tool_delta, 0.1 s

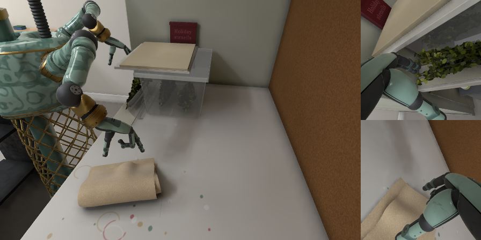R -153 407 438, 4 99 -17, 99 -1 17, 61, tips 13 -11 103, 13 89 103, 5 36 63. L -271 335 960, 0 100 0, -92 0 -39, 81, tips 13 10 103, 18 -89 104, 3 -89 105. Camera 482, 0 57 83, 100 -1 0

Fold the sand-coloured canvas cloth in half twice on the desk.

R498500488500500500499t500500500i500501500m500500500 L500500500500500500500
